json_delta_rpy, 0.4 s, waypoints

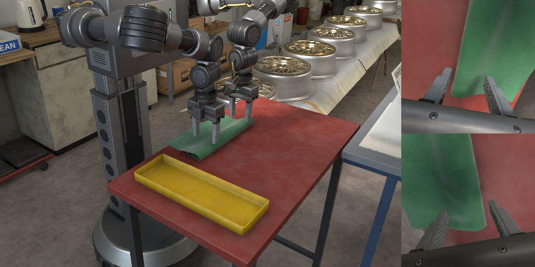R 441 -89 59, 0 0 -100, 100 3 0, 65. L 441 94 61, 0 0 -100, -100 -3 0, 53. Base. Camera 1097 -855 642, -58 65 -50, 75 66 -1

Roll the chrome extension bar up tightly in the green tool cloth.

{"right": {"position": {"x": 2.5, "y": -0.5, "z": -36.5}, "rotation": {"roll": -0.1, "pitch": 0.1, "yaw": 0.0}, "grip": 0.46}, "left": {"position": {"x": 2.7, "y": 0.5, "z": -35.7}, "grip": 0.40}}
